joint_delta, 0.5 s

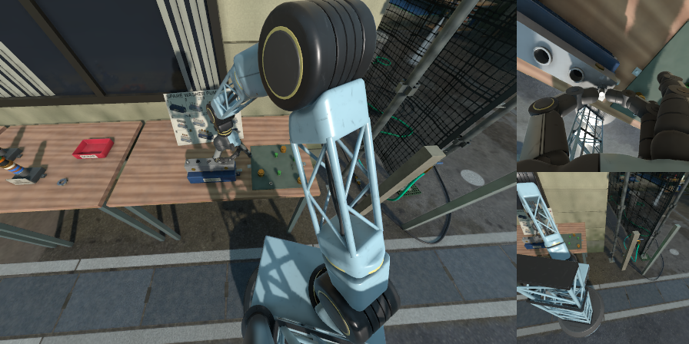R joints -43 33 5 102 -3 46 93, 512 485 955, -1 0 -100, 73 -68 -1, 9, tips 0 -19 158, 30 100 174, 0 14 161, -30 98 175. Torso joints 486. Base. Camera 10 220 1626, 56 13 -82, 23 -97 0

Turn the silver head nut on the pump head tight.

R399501370502590501960491t500503499i500496501m500495498r500496502 B500500500
